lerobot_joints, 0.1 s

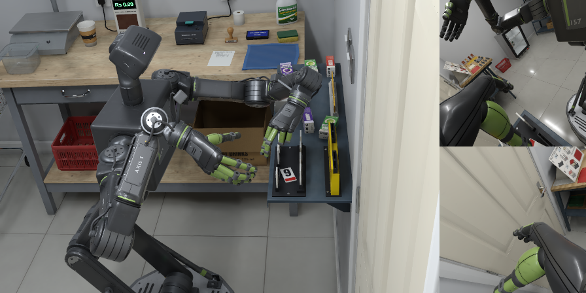R joints 93 73 -35 127 70 -99 135, 431 -316 361, 77 51 -37, 46 -86 -23, 96, tips 15 -12 123, 21 106 124, 4 106 125, -13 107 122, -28 104 102. L joints 76 17 -45 75 111 -101 -46, 445 15 144, -19 -14 -97, 37 91 -21, 96, tips 15 13 123, 23 -104 125, 6 -106 125, -10 -40 66, -22 -39 59. Torso joints 411. Base. Camera 707 -1403 1188, -24 78 -58, 97 22 -10
{"right_j1.pos": 92.5, "right_j2.pos": 72.8, "right_j3.pos": -35.1, "right_j4.pos": 126.8, "right_j5.pos": 70.4, "right_j6.pos": -99.0, "right_j7.pos": 135.0, "right_grip.pos": 100, "right_thumb_x.pos": 14.9, "right_thumb_y.pos": -12.0, "right_thumb_z.pos": 123.1, "right_index_x.pos": 21.1, "right_index_y.pos": 105.6, "right_index_z.pos": 124.2, "right_middle_x.pos": 3.9, "right_middle_y.pos": 106.3, "right_middle_z.pos": 125.3, "right_ring_x.pos": -12.6, "right_ring_y.pos": 106.7, "right_ring_z.pos": 121.6, "right_little_x.pos": -28.2, "right_little_y.pos": 104.3, "right_little_z.pos": 102.2, "left_j1.pos": 75.8, "left_j2.pos": 16.6, "left_j3.pos": -45.4, "left_j4.pos": 75.0, "left_j5.pos": 110.8, "left_j6.pos": -101.1, "left_j7.pos": -46.4, "left_grip.pos": 100, "left_thumb_x.pos": 15.4, "left_thumb_y.pos": 12.5, "left_thumb_z.pos": 122.9, "left_index_x.pos": 23.3, "left_index_y.pos": -104.0, "left_index_z.pos": 124.9, "left_middle_x.pos": 6.2, "left_middle_y.pos": -106.0, "left_middle_z.pos": 125.4, "left_ring_x.pos": -10.0, "left_ring_y.pos": -40.5, "left_ring_z.pos": 65.9, "left_little_x.pos": -21.6, "left_little_y.pos": -39.2, "left_little_z.pos": 59.4, "t1.pos": 411.5, "forward.pos": 0.0, "left.pos": 0.0, "turn_left.pos": 0.0}

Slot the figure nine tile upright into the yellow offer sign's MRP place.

{"right_j1.pos": 92.5, "right_j2.pos": 72.8, "right_j3.pos": -35.1, "right_j4.pos": 126.8, "right_j5.pos": 70.4, "right_j6.pos": -99.0, "right_j7.pos": 135.0, "right_grip.pos": 100, "right_thumb_x.pos": 14.9, "right_thumb_y.pos": -12.0, "right_thumb_z.pos": 123.1, "right_index_x.pos": 21.1, "right_index_y.pos": 105.6, "right_index_z.pos": 124.3, "right_middle_x.pos": 3.9, "right_middle_y.pos": 106.3, "right_middle_z.pos": 125.3, "right_ring_x.pos": -12.6, "right_ring_y.pos": 106.7, "right_ring_z.pos": 121.6, "right_little_x.pos": -28.2, "right_little_y.pos": 104.3, "right_little_z.pos": 102.2, "left_j1.pos": 74.6, "left_j2.pos": 16.9, "left_j3.pos": -45.6, "left_j4.pos": 75.7, "left_j5.pos": 110.2, "left_j6.pos": -100.6, "left_j7.pos": -46.9, "left_grip.pos": 100, "left_thumb_x.pos": 15.3, "left_thumb_y.pos": 12.8, "left_thumb_z.pos": 122.9, "left_index_x.pos": 23.3, "left_index_y.pos": -106.0, "left_index_z.pos": 124.9, "left_middle_x.pos": 6.1, "left_middle_y.pos": -106.7, "left_middle_z.pos": 125.8, "left_ring_x.pos": -10.1, "left_ring_y.pos": -40.6, "left_ring_z.pos": 65.8, "left_little_x.pos": -21.4, "left_little_y.pos": -39.1, "left_little_z.pos": 59.5, "t1.pos": 411.4, "forward.pos": 0.0, "left.pos": 0.0, "turn_left.pos": 0.0}
